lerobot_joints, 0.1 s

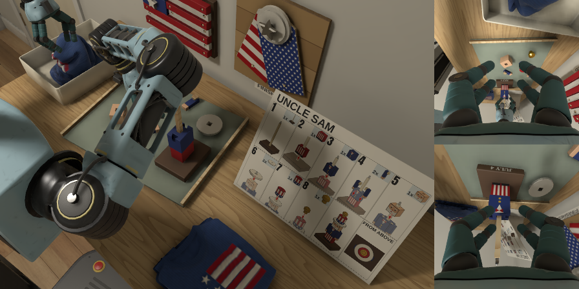R joints 109 -1 -117 84 -77 100 -109, 445 -61 178, 5 -56 -83, 100 9 0, 38, tips 19 -27 131, 19 27 131, -19 27 131, -19 -27 131. L joints 94 72 -85 99 -68 88 26, 461 296 234, -1 -38 -93, 100 -4 0, 38, tips 19 27 131, 19 -27 131, -19 -28 131, -19 28 131. Torso joints 701. Base. Camera -70 -560 935, 51 32 -80, 53 -85 -1
{"right_j1.pos": 109.4, "right_j2.pos": -0.6, "right_j3.pos": -116.5, "right_j4.pos": 83.7, "right_j5.pos": -77.2, "right_j6.pos": 99.5, "right_j7.pos": -109.0, "right_grip.pos": 34, "right_thumb_x.pos": 18.5, "right_thumb_y.pos": -27.2, "right_thumb_z.pos": 131.1, "right_index_x.pos": 18.6, "right_index_y.pos": 27.0, "right_index_z.pos": 131.3, "right_middle_x.pos": -18.6, "right_middle_y.pos": 27.1, "right_middle_z.pos": 131.3, "right_ring_x.pos": -18.6, "right_ring_y.pos": -27.0, "right_ring_z.pos": 131.3, "left_j1.pos": 93.7, "left_j2.pos": 72.3, "left_j3.pos": -85.5, "left_j4.pos": 99.3, "left_j5.pos": -67.7, "left_j6.pos": 88.0, "left_j7.pos": 25.5, "left_grip.pos": 34, "left_thumb_x.pos": 18.6, "left_thumb_y.pos": 27.5, "left_thumb_z.pos": 131.0, "left_index_x.pos": 18.6, "left_index_y.pos": -27.0, "left_index_z.pos": 131.0, "left_middle_x.pos": -18.6, "left_middle_y.pos": -27.6, "left_middle_z.pos": 131.3, "left_ring_x.pos": -18.6, "left_ring_y.pos": 27.5, "left_ring_z.pos": 131.3, "t1.pos": 700.8, "forward.pos": 0.0, "left.pos": 0.0, "turn_left.pos": 0.0}

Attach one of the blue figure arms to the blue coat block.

{"right_j1.pos": 106.5, "right_j2.pos": -8.2, "right_j3.pos": -118.5, "right_j4.pos": 85.9, "right_j5.pos": -89.1, "right_j6.pos": 91.2, "right_j7.pos": -121.4, "right_grip.pos": 34, "right_thumb_x.pos": 18.6, "right_thumb_y.pos": -27.0, "right_thumb_z.pos": 131.1, "right_index_x.pos": 18.6, "right_index_y.pos": 26.7, "right_index_z.pos": 131.3, "right_middle_x.pos": -18.6, "right_middle_y.pos": 26.7, "right_middle_z.pos": 131.3, "right_ring_x.pos": -18.6, "right_ring_y.pos": -26.7, "right_ring_z.pos": 131.3, "left_j1.pos": 94.0, "left_j2.pos": 72.2, "left_j3.pos": -85.2, "left_j4.pos": 97.9, "left_j5.pos": -67.3, "left_j6.pos": 89.6, "left_j7.pos": 23.6, "left_grip.pos": 35, "left_thumb_x.pos": 18.6, "left_thumb_y.pos": 28.0, "left_thumb_z.pos": 131.2, "left_index_x.pos": 18.6, "left_index_y.pos": -27.2, "left_index_z.pos": 131.3, "left_middle_x.pos": -18.6, "left_middle_y.pos": -27.4, "left_middle_z.pos": 131.3, "left_ring_x.pos": -18.6, "left_ring_y.pos": 27.3, "left_ring_z.pos": 131.3, "t1.pos": 700.8, "forward.pos": 0.0, "left.pos": 0.0, "turn_left.pos": 0.0}
